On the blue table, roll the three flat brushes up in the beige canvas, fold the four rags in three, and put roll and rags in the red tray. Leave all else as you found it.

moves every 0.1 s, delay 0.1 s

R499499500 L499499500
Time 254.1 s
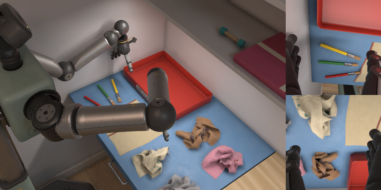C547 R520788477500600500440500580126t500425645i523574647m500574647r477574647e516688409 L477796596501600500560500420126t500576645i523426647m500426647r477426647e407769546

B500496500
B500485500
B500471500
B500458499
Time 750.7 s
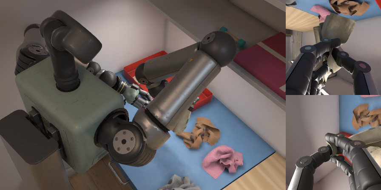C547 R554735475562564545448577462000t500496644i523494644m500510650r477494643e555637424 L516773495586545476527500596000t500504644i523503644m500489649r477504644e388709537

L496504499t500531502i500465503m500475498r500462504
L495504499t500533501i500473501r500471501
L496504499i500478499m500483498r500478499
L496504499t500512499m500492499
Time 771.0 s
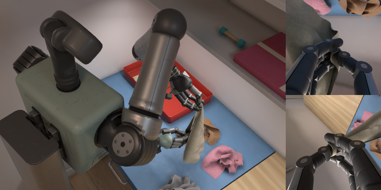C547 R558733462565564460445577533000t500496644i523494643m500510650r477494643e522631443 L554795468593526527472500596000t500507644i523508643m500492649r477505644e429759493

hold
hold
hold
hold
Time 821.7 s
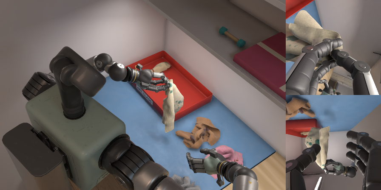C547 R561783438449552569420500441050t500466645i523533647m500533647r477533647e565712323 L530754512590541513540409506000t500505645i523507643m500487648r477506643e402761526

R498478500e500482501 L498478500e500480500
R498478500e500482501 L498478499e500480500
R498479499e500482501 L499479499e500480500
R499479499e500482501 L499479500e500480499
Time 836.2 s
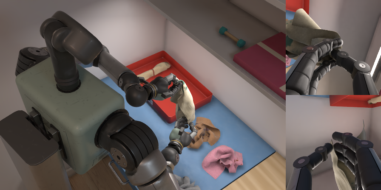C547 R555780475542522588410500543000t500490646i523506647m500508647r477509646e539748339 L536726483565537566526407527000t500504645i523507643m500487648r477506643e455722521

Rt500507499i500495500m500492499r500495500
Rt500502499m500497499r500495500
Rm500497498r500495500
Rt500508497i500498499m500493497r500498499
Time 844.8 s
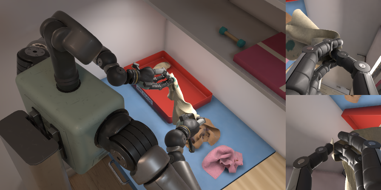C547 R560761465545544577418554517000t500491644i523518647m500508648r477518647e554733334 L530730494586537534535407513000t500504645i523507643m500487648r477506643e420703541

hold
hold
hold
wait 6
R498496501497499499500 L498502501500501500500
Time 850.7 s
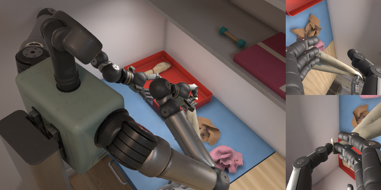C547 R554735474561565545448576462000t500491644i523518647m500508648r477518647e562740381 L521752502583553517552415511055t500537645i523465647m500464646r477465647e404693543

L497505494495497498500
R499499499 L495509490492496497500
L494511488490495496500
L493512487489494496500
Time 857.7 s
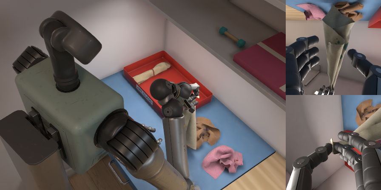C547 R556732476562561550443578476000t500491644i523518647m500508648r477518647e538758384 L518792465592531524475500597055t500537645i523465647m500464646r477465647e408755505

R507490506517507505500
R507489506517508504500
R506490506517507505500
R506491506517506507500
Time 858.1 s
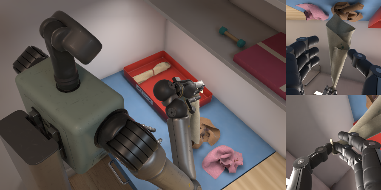C547 R560728479564552557436576502000t500491644i523518647m500508648r477518647e546754380 L518792465592531524475500597055t500537645i523465647m500464646r477465647e408755505

R506491506516505508500
R505492507516505508500
R505492507516505508500
R505492506516504507500
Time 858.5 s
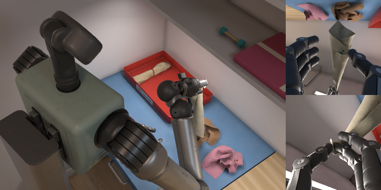C547 R562725482562545564428564525000t500491644i523518647m500508648r477518647e551750377 L518792465592531524475500597055t500537645i523465647m500464646r477465647e408755505

R504493505517504508500
R503494505516503510500
R502494505515502511500
R501494505515502512500
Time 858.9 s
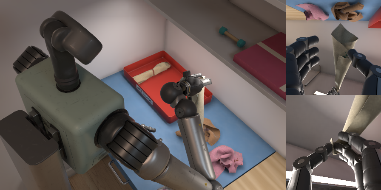C547 R565722485560538570422545543000t500491644i523518647m500508648r477518647e558744372 L518792465592531524475500597055t500537645i523465647m500464646r477465647e408755505

R501493505515502512500
R501495505515502512500
R501495504514501512500
R500497503513501513500
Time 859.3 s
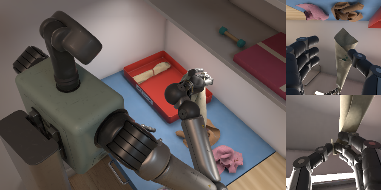C547 R566719488556533576417520552000t500491644i523518647m500508648r477518647e563738367 L518792465592531524475500597055t500537645i523465647m500464646r477465647e408755505

R498499503512500514500e473529502
R499497502511500514500
R499499502511501515500e461535512
R499499502511501515500
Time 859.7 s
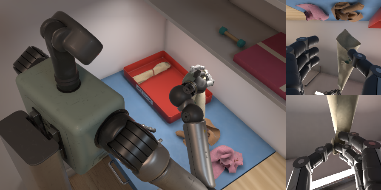C547 R565719489549531582416491554000t500491644i523518647m500508648r477518647e549751370 L518792465592531524475500597055t500537645i523465647m500464646r477465647e408755505

R499499501511500515500
R499499500510500516500
R499500499508501517500
R497501499507500517500
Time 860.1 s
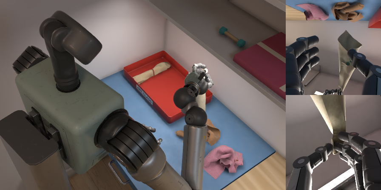C547 R565719490542530586422463551000t500491644i523518647m500508648r477518647e542756374 L518792465592531524475500597055t500537645i523465647m500464646r477465647e408755505

R497502499507500517500
R497503498507500517500
R497503498506500518500
R496503497505501518500
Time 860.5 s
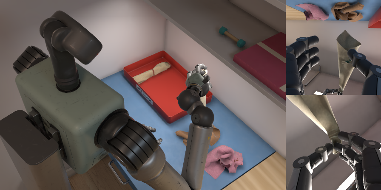C547 R564720490534531589435440546000t500491644i523518647m500508648r477518647e542756375 L518792465592531524475500597055t500537645i523465647m500464646r477465647e408755505

R497503497504501518500
R496505496503501519500
R496505495502501519500
R496504494502501518500
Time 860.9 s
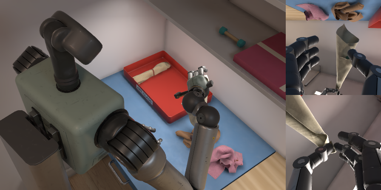C547 R563723488526535590455422543000t500491644i523518647m500508648r477518647e546754374 L518792465592531524475500597055t500537645i523465647m500464646r477465647e408755505

R496505494502501518500e510492489
R496505494502502519500e514488484
R496505494501502519500e518484482
R496505493500502518500e519482483
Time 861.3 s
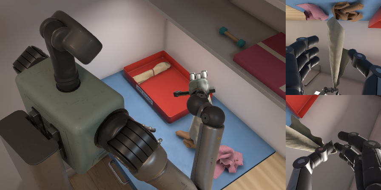C547 R562725486517540590480412542000t500491644i523518647m500508648r477518647e552749368 L518792465592531524475500597055t500537645i523465647m500464646r477465647e408755505

R496505492499503518500e518481482
R495506492499503518500e515482483
R495506491499503518500
R496505491498503519500e508490489
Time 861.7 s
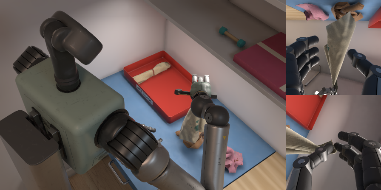C547 R560728483509545589506411545000t500491644i523518647m500508648r477518647e558742361 L518792465592531524475500597055t500537645i523465647m500464646r477465647e408755505

R496505491498503519500e510484485
R496505490497504517500e509485487
R495505489496505517500e508488492
R495504489495506518500e511483489
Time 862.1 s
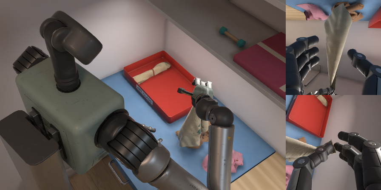C547 R559731478501550586533418547000t500491644i523518647m500508648r477518647e562736356 L518792465592531524475500597055t500537645i523465647m500464646r477465647e408755505

R496505489495505517500e510482488
R496505489496505517500e505488490
R496505489496505517500e504488488
R496503491497504513500e506484487
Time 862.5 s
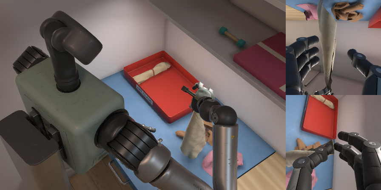C547 R558734473494556582557434549000t500491644i523518647m500508648r477518647e565730350 L518792465592531524475500597055t500537645i523465647m500464646r477465647e408755505

R497502493497503509500e505488491
hold
R498499499
R498499500500500500500
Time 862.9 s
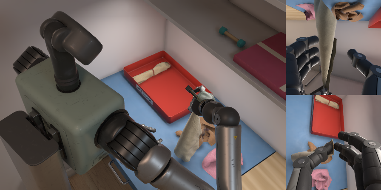C547 R557735471491558581566443549000t500491644i523518647m500508648r477518647e566726348 L518792464592531524475500597055t500537645i523465647m500464646r477465647e408755505

hold
hold
hold
hold
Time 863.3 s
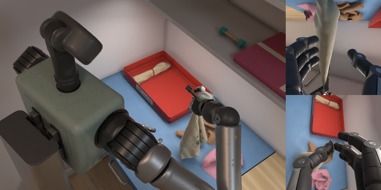C547 R557735471491558581566443549000t500491644i523518647m500508648r477518647e566726348 L518792465592531524475500597055t500537645i523465647m500464646r477465647e408755505

hold
hold
hold
hold
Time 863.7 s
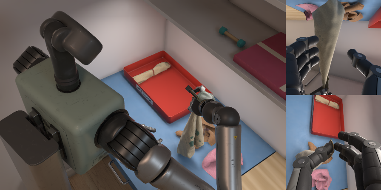C547 R557735471491558581566443549000t500491644i523518647m500508648r477518647e566726348 L518792465592531524475500597055t500537645i523465647m500464646r477465647e408755505

hold
hold
R498499500
hold
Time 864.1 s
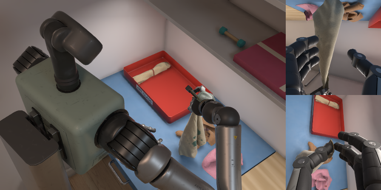C547 R557735471491558581566443549000t500491644i523518647m500508648r477518647e566726348 L518792465592531524475500597055t500537645i523465647m500464646r477465647e408755505

hold
R498499500
hold
hold
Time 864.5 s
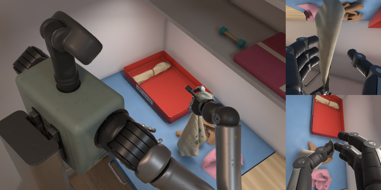C547 R557735471491558581566443549000t500491644i523518647m500508648r477518647e566726348 L518792465592531524475500597055t500537645i523465647m500464646r477465647e408755505

hold
hold
hold
hold
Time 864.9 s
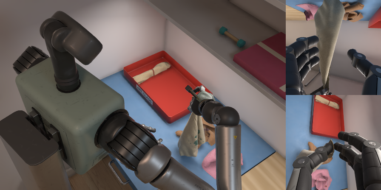C547 R557735471491558581566443549000t500491644i523518647m500508648r477518647e566726348 L518792465592531524475500597055t500537645i523465647m500464646r477465647e408755505

hold
hold
hold
hold
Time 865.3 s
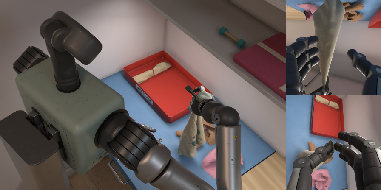C547 R557735471491558581566443549000t500491644i523518647m500508648r477518647e566726348 L518792465592531524475500597055t500537645i523465647m500464646r477465647e408755505

hold
hold
hold
hold
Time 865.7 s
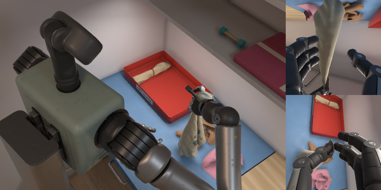C547 R557735471491558581566443549000t500491644i523518647m500508648r477518647e566726348 L518792465592531524475500597055t500537645i523465647m500464646r477465647e408755505

hold
hold
hold
hold
hold
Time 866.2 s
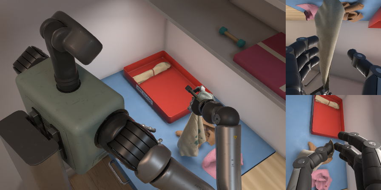C547 R557735471491558581566443549000t500491644i523518647m500508648r477518647e566726348 L518792465592531524475500597055t500537645i523465647m500464646r477465647e408755505

hold
hold
hold
hold
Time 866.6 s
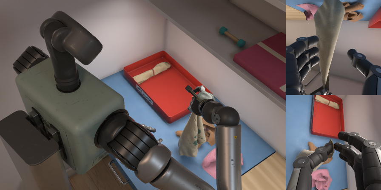C547 R557735471491558581566443549000t500491644i523518647m500508648r477518647e566726348 L518792465592531524475500597055t500537645i523465647m500464646r477465647e408755505

hold
hold
hold
hold
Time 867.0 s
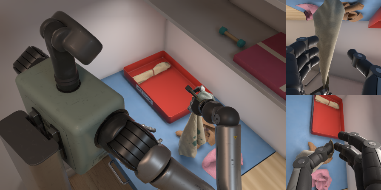C547 R557735471491558581566443549000t500491644i523518647m500508648r477518647e566726348 L518792465592531524475500597055t500537645i523465647m500464646r477465647e408755505

hold
L500499505500504499500t500499500i500501500m500501500r500501500
L502499511500507499500t500495500i500504500m500504500r500505500e500482525
L505498517500511499500i500505500m500505500
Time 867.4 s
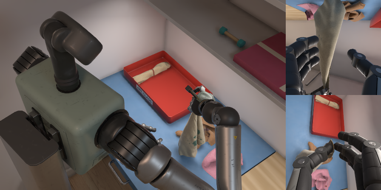C547 R557735471491558581566443549000t500491644i523518647m500508648r477518647e566726348 L519792467593530519480500598053t500536645i523466647m500465646r477466647e408751510

L508497520500514499500t500495500i500505500m500505500r500505500
L511497522500516498500t500498500i500501500m500501500r500501500
L513497519500516498500t500493499i500503500m500503500r500504500
L515497517500516499500t500498500i500502500r500501500
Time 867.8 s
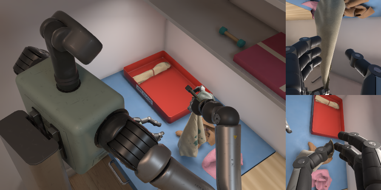C547 R557735471491558581566443549000t500491644i523518647m500508648r477518647e566726348 L524791475596528498502500600045t500531645i523469647m500469647r477470647e407738524

L517496516499516499500t500495499i500503499m500503499r500504499
L520495515499516499500t500501500i500501500m500501500r500499500e515474518
L522495513500515499500r500499500e520478514
L525495511500515498500e523482510
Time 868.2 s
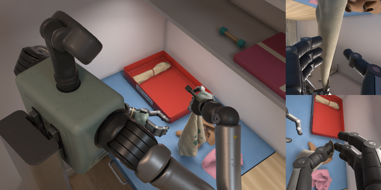C547 R557735471491558581566443549000t500491644i523518647m500508648r477518647e566726348 L532789481594526476525500597041t500529644i523471646m500471646r477471647e412727532

L526495509500515498500
L522495506500512499500
L517496503500509500500
L508498501500505500500
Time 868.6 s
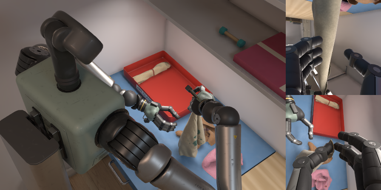C547 R557735471491558581566443549000t500491644i523518647m500508648r477518647e566726348 L542788484588524459542500591041t500530645i523471647m500471646r477471647e422723534

hold
L498499500
hold
hold
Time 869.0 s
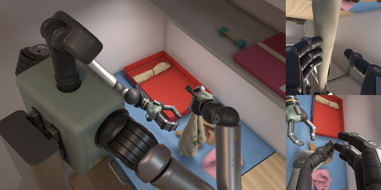C547 R557735471491558581566443549000t500491644i523518647m500508648r477518647e566726348 L543787484587524458544500590041t500530645i523471647m500471646r477471647e422722534

hold
hold
hold
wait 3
R497499498501497500500 L497499498
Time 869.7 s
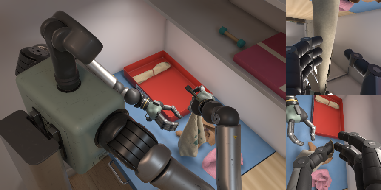C547 R557735471491558581566443549000t500491644i523518647m500508648r477518647e566726348 L543788484587524458544500590041t500530645i523471647m500471646r477471647e422722534

R496499496502494500500 L494500497
R495499494502491499500 L491500496500499500500
R493499492502488499500 L489499494
R493499492502487500500 L488499494
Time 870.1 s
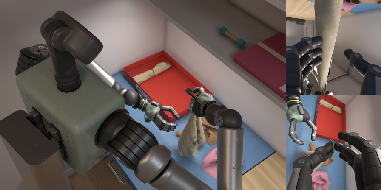C547 R555735469480556580558441556000t500491644i523518647m500508648r477518647e565726344 L540788482588524459543500590041t500530645i523471647m500471646r477471647e420723534

R493499493502487500500 L489499494500499499500
R493500493502487499500 L489500495
R493500492503487499500 L488500494500499500500
R493499492503487500500 L488499494
